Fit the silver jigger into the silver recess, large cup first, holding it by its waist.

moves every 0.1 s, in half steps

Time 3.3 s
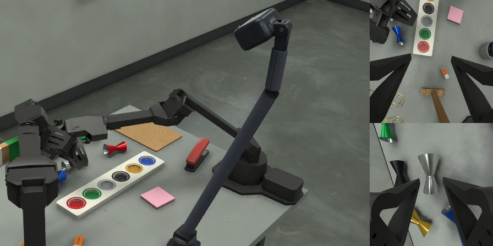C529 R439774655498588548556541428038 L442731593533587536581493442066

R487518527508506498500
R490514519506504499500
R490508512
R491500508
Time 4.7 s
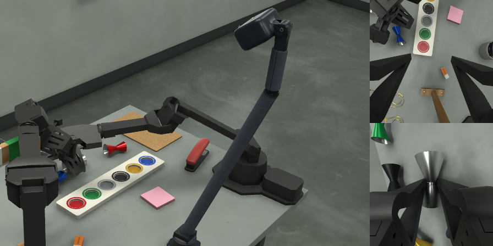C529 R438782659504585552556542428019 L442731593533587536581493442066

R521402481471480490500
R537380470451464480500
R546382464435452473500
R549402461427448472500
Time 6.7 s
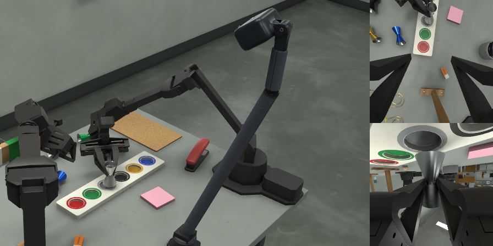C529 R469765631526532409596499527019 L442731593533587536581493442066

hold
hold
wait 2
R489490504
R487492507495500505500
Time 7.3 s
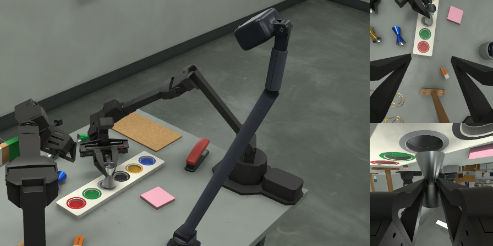C529 R469766631526531408596499527019 L442731593533587536581493442066

R486494509
R486492509
R488490509495502505500
R489488506
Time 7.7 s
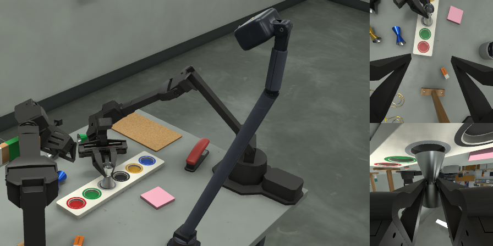C529 R467767633526529408596500527019 L442731593533587536581493442066

R491488504
hold
hold
hold
R490488502
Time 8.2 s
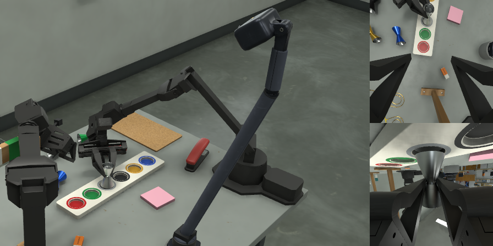C529 R467767633525529408596500526019 L442731593533587536581493442066

R491490504
R489494504
R489496504
R489498504
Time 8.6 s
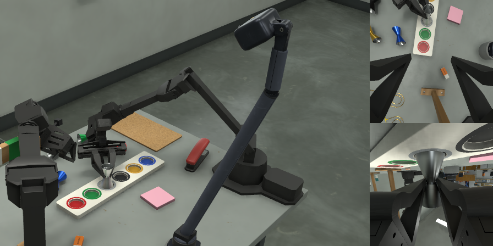C529 R467768633525529408596500526019 L442731593533587536581493442066

R491500504499502506500
R493502504
R493502504501502506500
hold
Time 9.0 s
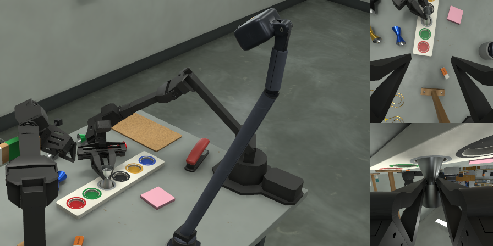C529 R466770633525529408596500526019 L442731593533587536581493442066

hold
hold
R493496504501500506516
hold
R495494503
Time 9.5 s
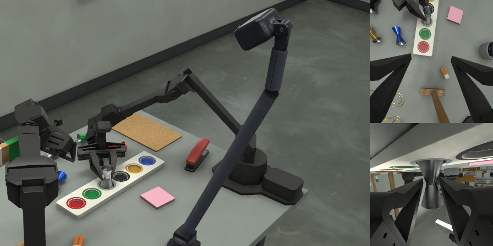C529 R466770633525530408596500527032 L442731593533587536581493442066

hold
R493486506499502504532
R491482514498500502500
R487464527503500505500
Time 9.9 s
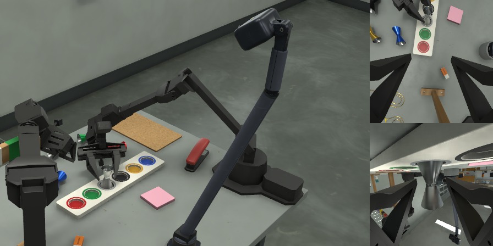C529 R466770634525530408596500527048 L442731593533587536581493442066

R481436545512500510500
R475414558526502517500
R471388565542504524500
R472376561553502528500
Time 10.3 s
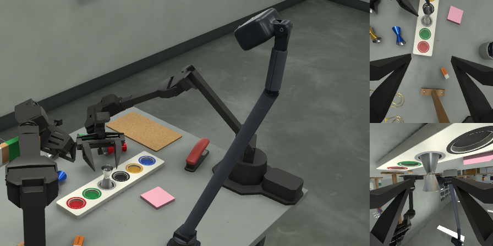C529 R464764641524540412597499526066 L442731593533587536581493442066

R479378547559502528500
R486390532559500528500
R492406518553500528500
R493426508539500522500
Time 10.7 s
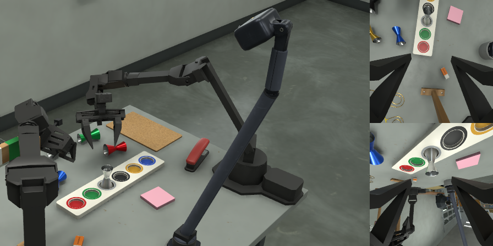C529 R462751648519567428597500525066 L442731593533587536581493442066

R495446503524500517500
hold
hold
hold
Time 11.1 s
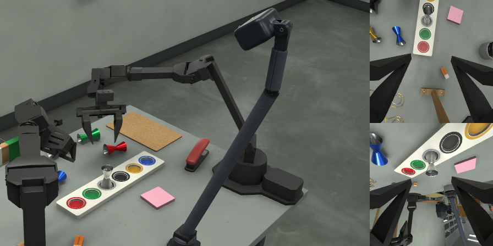C529 R462749648517574435597500526066 L442731593533587536581493442066

hold
hold
hold
hold
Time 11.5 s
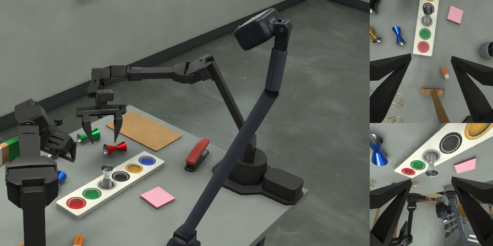C529 R462749649517574436597500526066 L442731593533587536581493442066

hold
hold
R494462499
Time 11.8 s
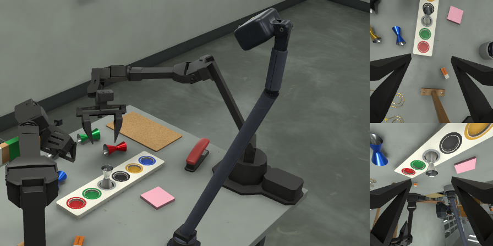C529 R462749649517574436597500526066 L442731593533587536581493442066

done
